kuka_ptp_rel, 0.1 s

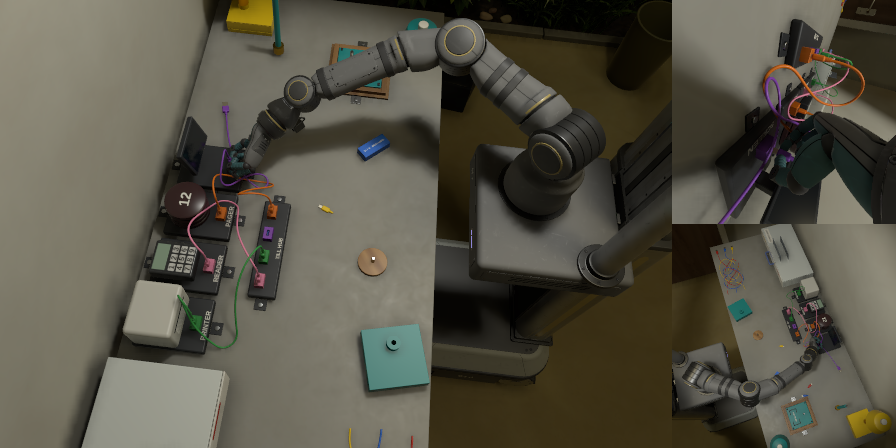R joints 45 78 62 72 0 22 -148, 696 12 41, 83 0 -56, -3 100 -4, 1, tips 14 29 90, 15 48 92, 5 38 52. Torso joints 542. Base. Camera 437 622 1047, 2 -44 -90, -99 -12 4

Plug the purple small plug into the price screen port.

GRIP(0.0)
